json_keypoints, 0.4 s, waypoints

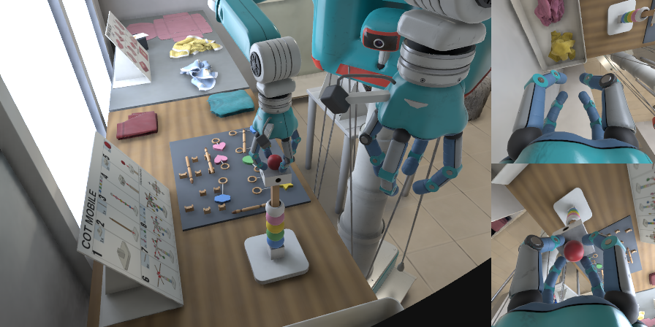R 500 -16 322, 0 0 -100, -33 -94 0, 39, tips 0 -26 123, 26 0 123, 0 26 123, -26 0 123. L 604 256 495, 0 0 -100, 0 -100 0, 30, tips 0 22 123, 22 0 123, 0 -22 123, -22 0 123. Base. Camera 946 348 771, -55 -56 -62, -68 73 -6
{"right": {"points": [500.7, -15.3, 442.0, 509.9, 12.2, 321.8, 490.6, -43.5, 322.1], "thumb": [0.0, -26.0, 122.7], "index": [26.4, 0.0, 122.9], "middle": [0.0, 26.3, 123.0], "ring": [-26.2, 0.0, 122.5]}, "left": {"points": [604.6, 256.3, 614.9, 604.4, 231.2, 494.9, 604.4, 281.3, 494.9], "thumb": [0.0, 21.9, 123.4], "index": [21.8, 0.0, 122.8], "middle": [0.0, -21.5, 123.0], "ring": [-21.8, 0.0, 122.8]}, "base": [0.0, 0.0, 0.000]}

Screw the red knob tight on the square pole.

{"right": {"points": [500.7, -15.5, 441.1, 484.7, 8.8, 321.0, 516.3, -41.0, 321.2], "thumb": [0.0, -25.9, 122.6], "index": [26.1, 0.0, 122.8], "middle": [0.0, 26.5, 123.0], "ring": [-26.3, 0.0, 122.5]}, "left": {"points": [603.9, 256.8, 615.0, 603.7, 231.8, 495.0, 603.7, 281.9, 495.0], "index": [22.1, 0.0, 122.8], "middle": [0.0, -22.0, 122.7], "ring": [-22.0, 0.0, 122.8]}, "base": [-0.2, 0.0, -0.001]}
